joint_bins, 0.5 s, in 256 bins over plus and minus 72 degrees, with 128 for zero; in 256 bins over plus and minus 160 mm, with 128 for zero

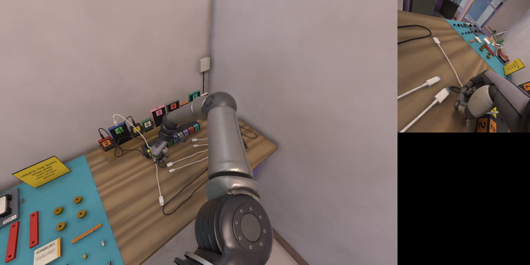R joints 115 66 19 74 -14 -56 -102, 423 -368 865, -13 6 -99, 41 91 0, 0, tips 15 31 91, 16 43 92, 5 37 59, -8 34 52. Torso joints 819. Base. Head -63 46. Camera 87 -74 1493, 31 -61 -72, -89 -45 0

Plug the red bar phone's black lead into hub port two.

147 132 119 137 119 126 137 0 128 128 128 128 128 128 128 128 126 128 128 125 128 128 128 128 128 128
